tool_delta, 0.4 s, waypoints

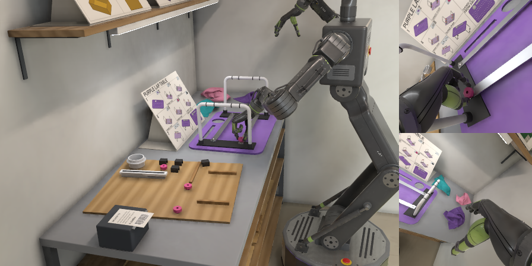R 447 332 2210, 1 100 0, -90 1 43, 96, tips 15 -12 123, 21 106 124, 4 106 125, -13 107 122, -28 104 102. L 152 700 1708, -5 99 -13, 95 0 -31, 9, tips 5 -29 125, 25 -63 126, 6 -45 70, -10 -41 62, -21 -40 56. Base. Camera 742, -2 36 93, 100 5 0

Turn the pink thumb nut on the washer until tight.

R500500500500500500500t500500500i500500500r500500500 L500501501500500500495t491498499i507502499m500500500r500500499l500500500 B500500500
